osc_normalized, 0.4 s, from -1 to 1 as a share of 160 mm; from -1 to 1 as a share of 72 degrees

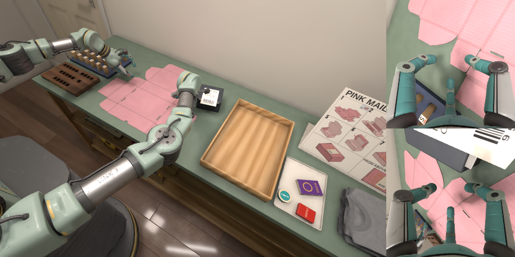R 772 -174 57, 47 33 -82, -87 0 -50, 62, tips 0 -39 146, 34 20 146, -34 20 146. L 775 184 57, 46 -33 -82, -58 -81 0, 63, tips 0 40 146, 34 -20 147, -34 -20 147. Base. Camera 198 -498 680, 54 25 -80, 50 -87 7

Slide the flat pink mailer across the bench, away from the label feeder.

[-0.006, -0.004, 0.000, 0.000, 0.000, 0.000, 0.11, 0.000, 0.000, 0.000, 0.000, 0.000, 0.000, 0.000, 0.000, 0.000, -0.013, -0.001, 0.014, 0.000, 0.000, 0.000, 0.12, 0.000, 0.000, 0.000, 0.000, 0.000, 0.000, 0.000, 0.000, 0.000, 0.000, 0.000, 0.000]
